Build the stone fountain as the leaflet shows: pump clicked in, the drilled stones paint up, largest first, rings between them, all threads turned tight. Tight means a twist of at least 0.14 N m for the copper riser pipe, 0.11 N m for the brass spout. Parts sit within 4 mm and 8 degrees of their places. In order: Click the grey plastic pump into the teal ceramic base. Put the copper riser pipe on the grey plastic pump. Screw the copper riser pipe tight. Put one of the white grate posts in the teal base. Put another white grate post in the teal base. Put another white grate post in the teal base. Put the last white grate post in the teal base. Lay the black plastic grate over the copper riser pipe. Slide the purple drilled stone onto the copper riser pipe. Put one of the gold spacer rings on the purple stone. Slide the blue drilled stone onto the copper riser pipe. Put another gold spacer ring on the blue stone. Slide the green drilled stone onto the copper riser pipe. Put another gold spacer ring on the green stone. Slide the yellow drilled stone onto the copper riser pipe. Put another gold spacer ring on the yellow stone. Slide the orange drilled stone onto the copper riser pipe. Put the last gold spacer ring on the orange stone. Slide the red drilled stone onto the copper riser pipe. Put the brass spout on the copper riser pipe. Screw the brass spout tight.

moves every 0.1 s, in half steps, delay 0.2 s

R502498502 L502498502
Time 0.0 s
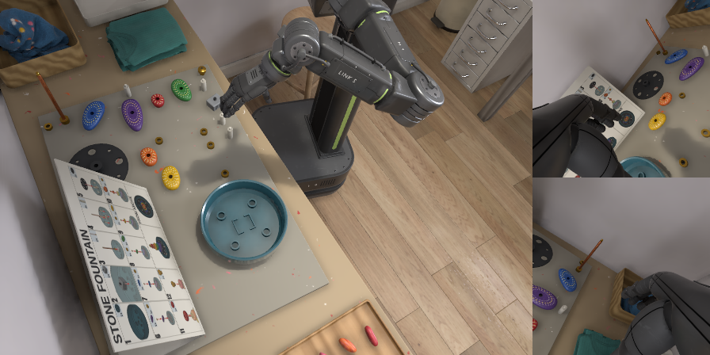C562 R441675476500600500403500477081t513490603i518589604m503590605r489590602l476588586e471632559 L503684393500600500597500524081t513510603i518411604m503410605r489410602l476412586e593672392

hold
Ri501500500r500491501l500498501
Rm501500500r500464495l502480506
Ri502500500m502500500r502447473l505455497
Rr502458456l506449473
Rl503469461
Rl502491469
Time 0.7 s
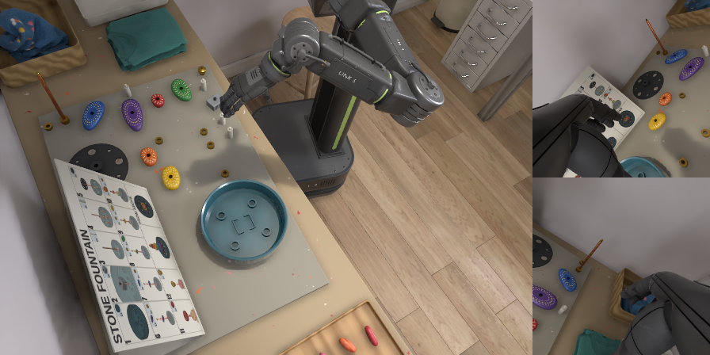C562 R441675476500600500403500477081t513490603i519589604m505590605r490542586l480553589e471632558 L503684393500600500597500524081t513510603i518411604m503410605r489410602l476412586e593672392

Rl500500489
Ri500499500r500500496l501500496
R508508499500494500500t500506501i500491501m500494500e500500500
R517522492500484498500t500511501i500486501m500488500e502496498
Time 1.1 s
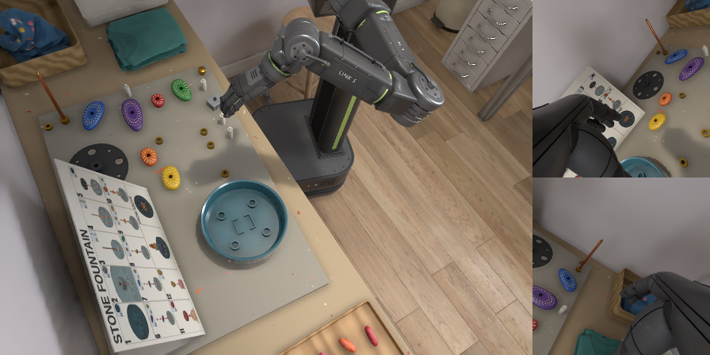C562 R441675476500600500403500477081t513489603i520588604m505590605r491533558l482532552e471632558 L503684393500600500597500524081t513510603i518411604m503410605r489410602l476412586e593672392

R527532482502464498500t500512501i500487500m500488500l500500499e496510501
R533536470501444496500t500512500i500495500m500488500e490524503
R536540461501428496500t500505500i500496500m500495500
R537550455499418496500i500499500m500499500
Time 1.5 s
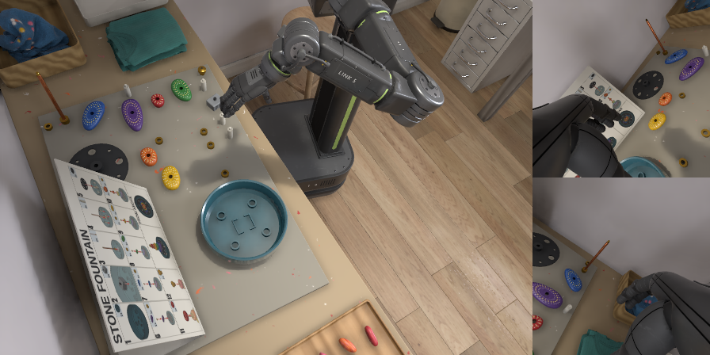C562 R444679474501600501406501466062t513501605i520574605m505578605r491533556l482533550e470633559 L503684393500600500597500524081t513510603i518411604m503410605r489410602l476412586e593672392

R537564451499414496500t500510500i500493500m500496500r500501499l500500499
R539580451497412495500t500502500i500499500m500498500l500501500
R541594451497410495500t500509500i500495500m500495500r500500499l500500499
R545606454499410496500t500497500i500502500m500501500r500499500l500500501e483588479
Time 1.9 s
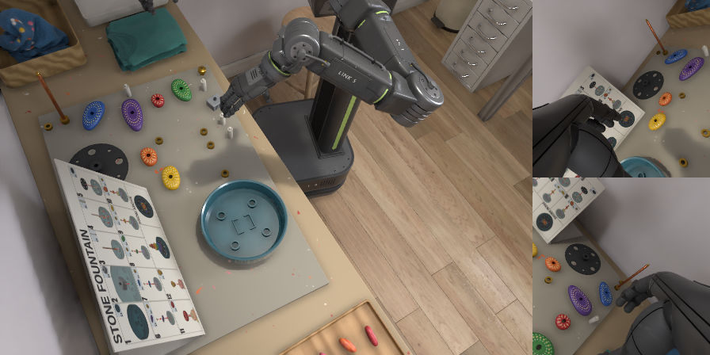C562 R449687467503600503430504429049t513509605i520570605m505572605r491534555l482533550e467642558 L503684393500600500597500524081t513510603i518411604m503410605r489410602l476412586e593672392

R548612460500410498500m500501500
R554618463500410498500
R561620468500410500500r500501500
R568620473498410500500
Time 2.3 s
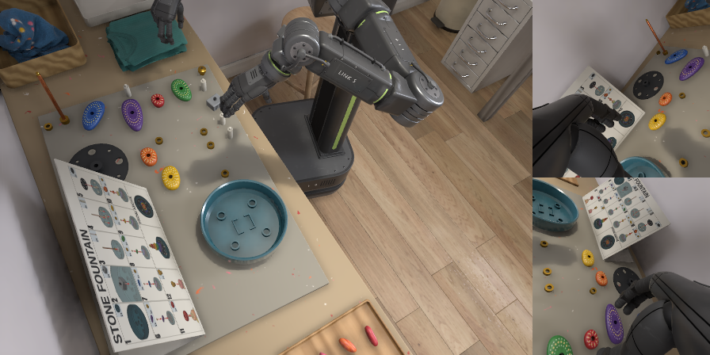C562 R457706458503600505478506403051t513508605i520571605m505572605r491533555l482533550e464656554 L503684393500600500597500524081t513510603i518411604m503410605r489410602l476412586e593672392

R576618478498410500500
R579614481496412499500
R579610485494412499500e526590447
R574606488492414499500
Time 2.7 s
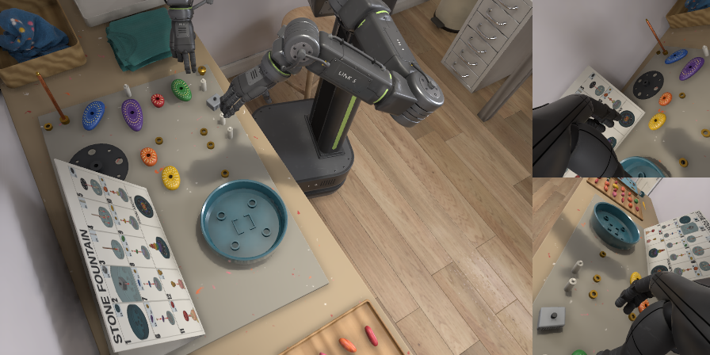C562 R467723455501600506522506403052t513507605i520571605m505572605r492534555l482533551e466673547 L502684393500600500597500524081t513510603i518411604m503410605r489410602l476412586e593672392

R560596492490426499500
R543584496490444499500
R524560499492464499500
hold
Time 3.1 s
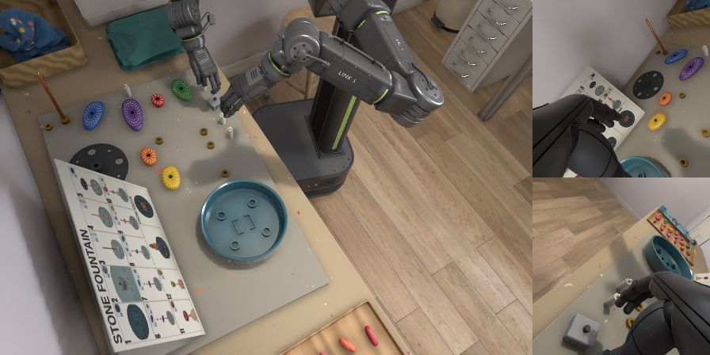C562 R477740452500600503562502421052t513507605i520571605m505572605r492534555l482533551e471686540 L503684393500600500597500524081t513510603i518411604m503410605r489410602l476412586e593672392

hold
hold
R502500502500498500500
hold
